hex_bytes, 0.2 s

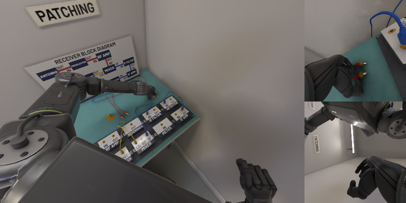R 259 364 63, -4 -8 100, -41 -91 -9, 12, tips 14 22 90, 14 57 91, 5 36 63, -8 34 55, -18 33 50. L -5 599 498, 3 100 6, -45 7 -89, 13, tips 14 -21 90, 14 -58 91, 6 -37 62, -8 -34 55, -18 -33 49. Base. Head 22 53. Camera 1450, 0 80 60, 100 0 0

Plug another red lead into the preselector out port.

800800800800800800D94800800800800800800800800800800800800800800800800800800800800800E6A7FD7C5805800841801800800800800800800800800800800800800800800
